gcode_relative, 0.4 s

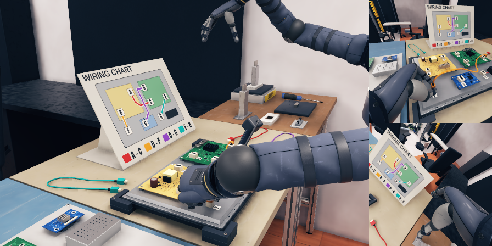R 605 -165 340, 0 0 -100, 100 0 0, 96, tips 15 -12 123, 21 106 124, 4 106 125, -13 107 122, -28 104 102. L 506 453 64, -11 -60 -79, -97 24 -4, 3, tips 17 -35 125, 15 -61 126, 6 -45 62, -10 -43 55, -22 -42 51. Camera 383 1067 425, 26 -91 -31, -96 -28 0

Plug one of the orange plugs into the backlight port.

T2 G91 G1 X0.2 Y0.2 Z-0.5 A0.0 B0.0 C0.0 S14.0
T2 M100 (thumb) -1.0 8.0 0.0
T2 M100 (index) 0.0 -5.7 0.1
T2 M100 (middle) 0.0 1.1 4.0
T2 M100 (ring) 0.3 1.5 2.6
T2 M100 (little) -0.4 1.0 2.9
